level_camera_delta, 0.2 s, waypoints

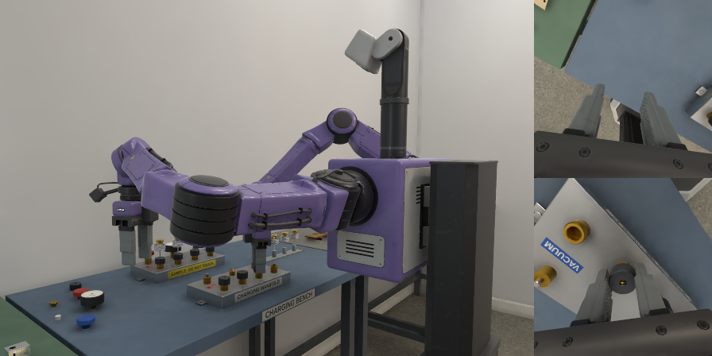R -24 339 1156, 0 100 0, 27 0 -96, 31. L -279 223 840, 0 100 1, 32 -1 95, 45. Base. Camera 405, 0 6 100, 100 0 0

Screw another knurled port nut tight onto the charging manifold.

R500500500500500500512 L500500500
